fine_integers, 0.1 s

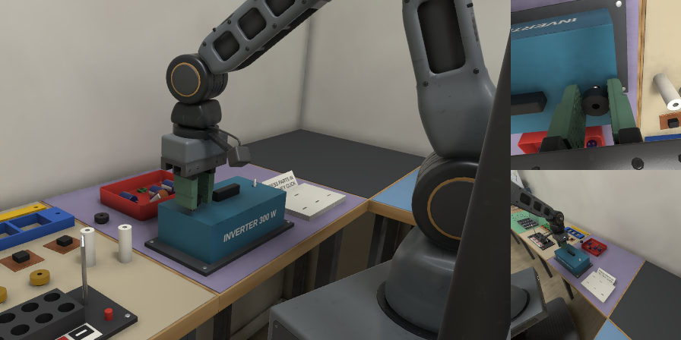R 387 195 100, 1 0 -100, -31 95 0, 24. Base. Camera -208 537 378, 75 -58 -32, -59 -80 7
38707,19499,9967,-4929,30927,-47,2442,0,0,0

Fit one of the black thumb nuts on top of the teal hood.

38706,19507,9659,-4929,30927,-46,1431,1,1,1
